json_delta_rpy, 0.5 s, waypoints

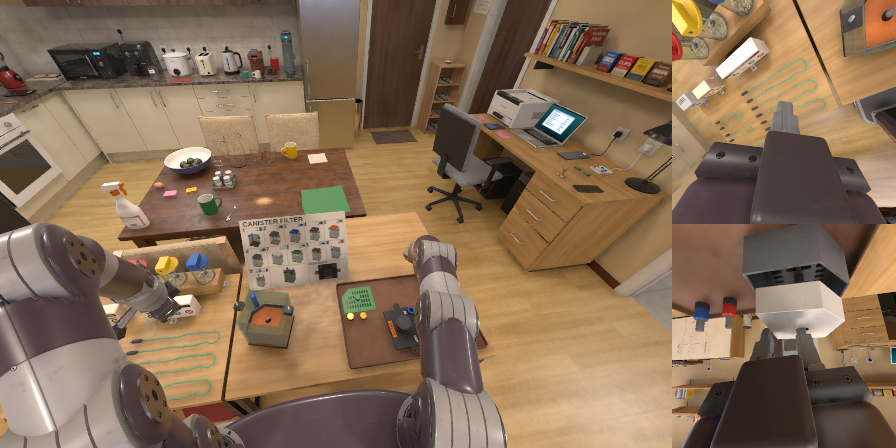R 518 -511 851, -11 -67 -73, 99 -6 -9, 34. L 415 378 1052, 26 14 -95, -64 -71 -28, 0. Base. Camera 26 -12 1690, 71 -10 -69, -14 -99 0

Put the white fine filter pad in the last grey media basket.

{"right": {"position": {"x": 0.3, "y": -0.6, "z": -6.3}, "rotation": {"roll": -0.3, "pitch": 0.1, "yaw": 0.1}, "grip": 0.32}, "left": {"position": {"x": -0.3, "y": 0.2, "z": -0.1}, "rotation": {"roll": -0.1, "pitch": 0.0, "yaw": 0.0}}, "base": {"forward": 0.0, "left": -0.1, "turn_left": 0.0}}
